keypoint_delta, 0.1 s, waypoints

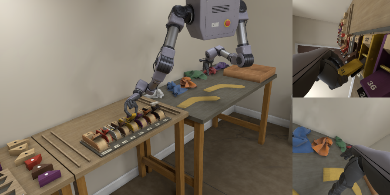R 463 677 2099, 9 99 11, -5 -11 99, 96, tips 15 -12 123, 26 105 124, 5 106 125, -16 106 122, -40 102 103. L -133 728 1475, 19 69 -70, 89 19 43, 25, tips 17 -26 124, 22 -67 125, 5 -66 125, -12 -43 56, -28 -40 51. Base. Camera 1698, -2 39 92, 100 6 0

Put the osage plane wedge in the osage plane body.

R500500500t500500500 L501507504487497495512502507t507452473i498526489m500523489r500501500l500501501 B500500500
